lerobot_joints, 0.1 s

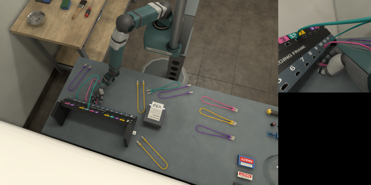R joints -63 60 101 -45 70, 335 620 871, -22 82 -54, 97 25 -1, 12, tips 15 28 124, 16 66 126, 6 43 74. Torso joints 670. Base. Camera -131 929 2090, 16 -34 -93, -95 -31 -5
{"j1.pos": -62.9, "j2.pos": 59.5, "j3.pos": 100.9, "j4.pos": -44.6, "j5.pos": 69.6, "grip.pos": 12, "thumb_x.pos": 15.0, "thumb_y.pos": 27.8, "thumb_z.pos": 124.4, "index_x.pos": 15.6, "index_y.pos": 65.6, "index_z.pos": 125.6, "middle_x.pos": 6.0, "middle_y.pos": 43.2, "middle_z.pos": 74.3, "t1.pos": 669.6, "forward.pos": 0.0, "left.pos": 0.0, "turn_left.pos": 0.0}

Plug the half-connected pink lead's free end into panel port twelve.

{"j1.pos": -62.9, "j2.pos": 59.9, "j3.pos": 100.0, "j4.pos": -44.2, "j5.pos": 69.6, "grip.pos": 12, "thumb_x.pos": 15.0, "thumb_y.pos": 27.7, "thumb_z.pos": 124.4, "index_x.pos": 15.4, "index_y.pos": 65.6, "index_z.pos": 125.6, "middle_x.pos": 5.8, "middle_y.pos": 43.2, "middle_z.pos": 74.3, "t1.pos": 669.6, "forward.pos": 0.0, "left.pos": 0.0, "turn_left.pos": 0.0}
